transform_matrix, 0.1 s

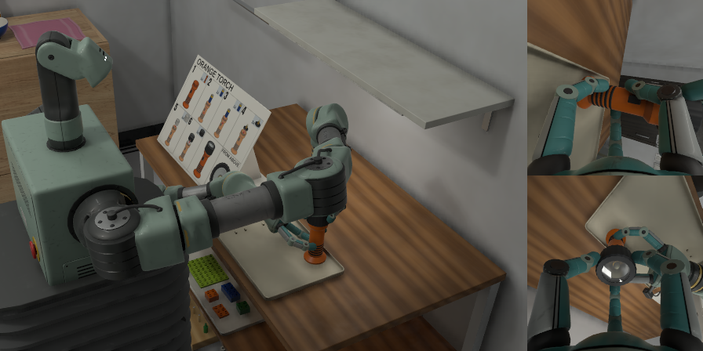R 574 -41 147, 1 -1 -100, -29 96 -1, 52, tips 0 -32 146, 30 18 147, -30 17 147. L 579 -32 57, 53 -79 -30, 56 6 83, 36, tips 0 24 145, 19 -8 144, -29 -16 146. Base. Camera -176 -1074 1079, 42 72 -55, 88 -48 3
right matrix: -0.958 -0.286 0.009 0.574 -0.287 0.958 -0.006 -0.041 -0.007 -0.008 -1.000 0.147; gripper: 0.052; thumb: 0.000 -0.032 0.146; index: 0.030 0.018 0.147; middle: -0.030 0.017 0.147
left matrix: 0.634 0.562 0.532 0.579 0.610 0.060 -0.790 -0.032 -0.476 0.825 -0.305 0.057; gripper: 0.036; thumb: 0.000 0.024 0.145; index: 0.019 -0.008 0.144; middle: -0.029 -0.016 0.146
base: 0.000 0.000 0.000

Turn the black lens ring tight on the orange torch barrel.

right matrix: -0.931 0.364 0.008 0.574 0.364 0.931 -0.004 -0.041 -0.009 -0.001 -1.000 0.147; gripper: 0.037; thumb: 0.000 -0.029 0.145; index: 0.025 0.016 0.146; middle: -0.025 0.015 0.146
left matrix: 0.632 0.565 0.531 0.579 0.610 0.061 -0.790 -0.032 -0.479 0.823 -0.306 0.055; gripper: 0.021; thumb: -0.001 0.019 0.142; index: 0.010 -0.016 0.143; middle: -0.008 -0.004 0.137
